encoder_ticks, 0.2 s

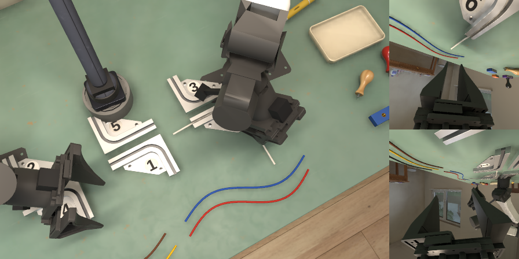R joints 48 -45 157 9 76 -22, 221 -81 96, 37 79 -49, -93 32 -20, 75. L joints 41 -41 145 59 125 63, 219 251 75, 57 28 -78, -47 88 -2, 27. Camera 366 43 763, -29 12 -95, 40 92 0
2594,1535,3837,2145,2908,1803,75,2511,1584,3692,2716,3475,2768,27

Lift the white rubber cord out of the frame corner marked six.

2594,1535,3837,2145,2908,1803,75,2462,1585,3734,2637,3459,2710,27
